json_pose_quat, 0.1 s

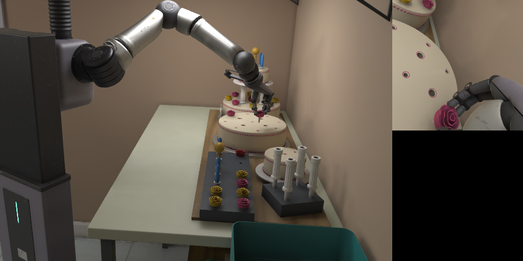R 457 -507 163, -1 0 -100, 91 -42 0, 24, tips 13 21 104, 20 58 105, 5 57 105, -8 36 47. Base. Camera -799 -1044 547, 80 51 -32, 54 -84 3
{"arm": {"position": [0.457, -0.507, 0.163], "rotation": [0.001, -0.843, -0.538, 0.003], "gripper": 0.024, "thumb": [0.013, 0.021, 0.104], "index": [0.020, 0.058, 0.105], "middle": [0.005, 0.057, 0.105], "ring": [-0.008, 0.036, 0.047]}, "base": [0.000, 0.000, 0.000]}

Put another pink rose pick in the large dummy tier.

{"arm": {"position": [0.524, -0.490, 0.165], "rotation": [0.000, -0.839, -0.544, 0.001], "gripper": 0.009, "thumb": [0.015, 0.042, 0.098], "index": [0.019, 0.047, 0.102], "middle": [0.005, 0.047, 0.102]}}
